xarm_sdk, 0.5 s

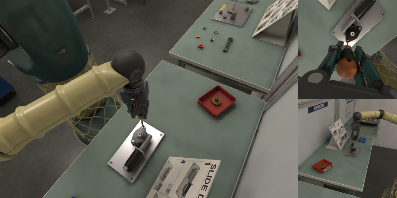R 688 36 213, -1 0 -100, -79 -61 0, 30. Camera 960 -134 746, -44 36 -83, 71 70 -8
arm.set_servo_cartesian([688.4, 35.7, 213.2, 179.9, 0.3, -52.4])
arm.set_gripper_position(229)

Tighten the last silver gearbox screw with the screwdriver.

arm.set_servo_cartesian([689.9, 26.9, 235.3, 179.9, 0.3, -15.5])
arm.set_gripper_position(159)
